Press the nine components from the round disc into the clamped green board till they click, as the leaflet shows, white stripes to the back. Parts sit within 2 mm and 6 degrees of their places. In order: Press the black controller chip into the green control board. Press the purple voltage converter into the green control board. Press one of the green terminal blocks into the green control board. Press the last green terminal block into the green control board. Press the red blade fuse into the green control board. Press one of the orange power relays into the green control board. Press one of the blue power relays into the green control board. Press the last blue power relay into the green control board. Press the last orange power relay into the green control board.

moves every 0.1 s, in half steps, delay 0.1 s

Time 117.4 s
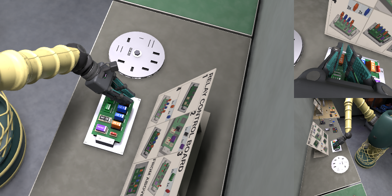C561 R510802417573566479473500404016e419682355

R485428501
R472422498
R458428497500500500540e437452490
R450440495500500500540e441458491
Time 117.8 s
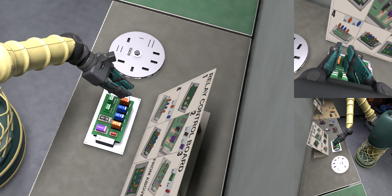C561 R506787417573566480473500404017e409674353

R451452498500502500540e449468489
R462466498500502502537e461478490
R472478498
R486488499
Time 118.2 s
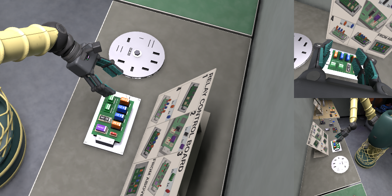C561 R496776416573566479473500404074e397666350

hold
hold
hold
hold
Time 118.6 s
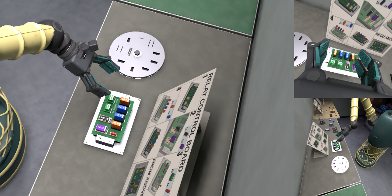C561 R494775416572566479472500404080e395665350

hold
hold
hold
hold
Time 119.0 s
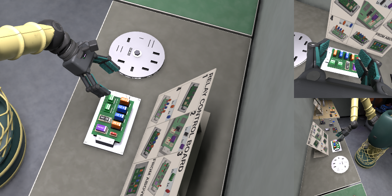C561 R494775416572566479472500404080e395665350

hold
hold
hold
hold
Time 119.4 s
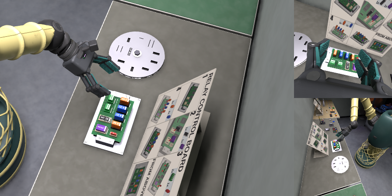C561 R494775416572566479472500404080e395665350

done
